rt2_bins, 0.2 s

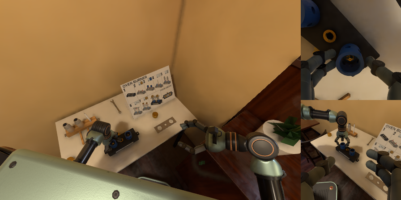R 333 -74 401, 12 88 -46, 99 -7 11, 56, tips 0 -37 146, 12 36 146, -12 35 147. L 318 311 77, 0 1 -100, -100 5 0, 52, tips 0 35 145, 12 -35 146, -12 -34 147. Base. Head 12 53. Camera 124 16 884, 59 13 -80, 22 -98 0

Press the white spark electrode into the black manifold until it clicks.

0 128 128 128 128 128 128 142 128 128 128 128 128 128 128 128 128 128 128 128 128 128 128 141 128 128 128 128 128 128 128 128 128 128 128 128 128 128
